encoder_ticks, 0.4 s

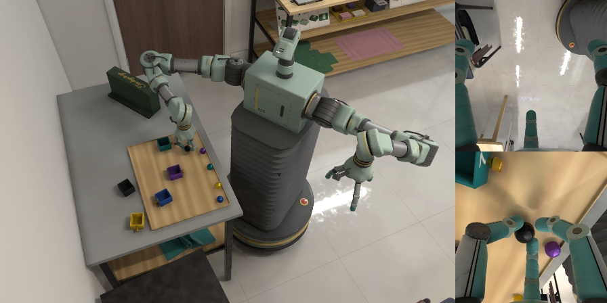R joints 94 67 -109 138 -126 98 85, 307 -297 37, -8 -3 -100, -73 68 4, 24, tips 0 -20 147, 13 7 145, -20 14 147. L joints 148 79 -111 117 -133 160 -118, 300 427 309, 0 0 -100, 0 -100 0, 142, tips 0 82 147, 71 -41 147, -71 -41 147. Torso joints 285. Base. Camera 1170 497 1467, -52 -34 -79, -56 83 1
3121,2806,807,3618,613,3160,3011,24,0,-20,147,13,7,145,-20,14,147,3737,2946,784,3374,535,3867,703,142,0,82,147,71,-41,147,-71,-41,147,285,0,0,2048

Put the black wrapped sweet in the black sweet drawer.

3201,2735,777,3369,702,3157,2610,6,0,-11,144,9,5,143,-12,6,143,3735,2947,785,3374,535,3866,704,142,0,82,147,71,-41,147,-71,-41,147,286,0,0,2048
